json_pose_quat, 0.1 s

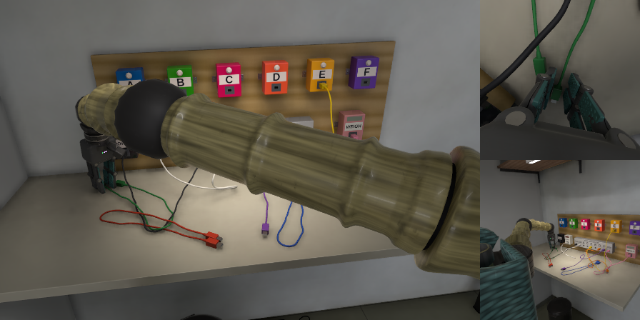R 853 -830 22, 12 -9 -99, 60 80 0, 25. Base. Camera 386 39 527, 6 -89 -44, -100 -6 -3
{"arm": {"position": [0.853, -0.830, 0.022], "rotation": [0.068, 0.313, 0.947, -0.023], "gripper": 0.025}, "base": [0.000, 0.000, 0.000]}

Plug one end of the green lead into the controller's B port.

{"arm": {"position": [0.853, -0.830, 0.021], "rotation": [0.070, 0.313, 0.947, -0.024], "gripper": 0.000}}
